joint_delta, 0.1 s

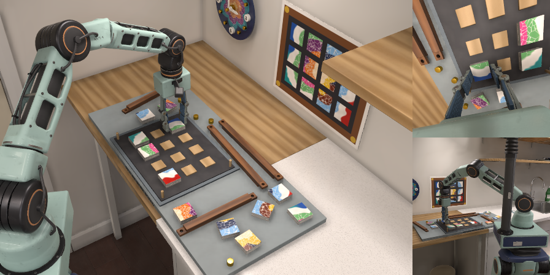R joints -72 54 -32 71 29 62 103, 389 499 52, 0 0 -100, -91 -42 0, 51. Torso joints 418. Base. Camera 324 -676 1000, 11 75 -65, 99 -14 0

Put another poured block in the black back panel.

R499493498499497507502500
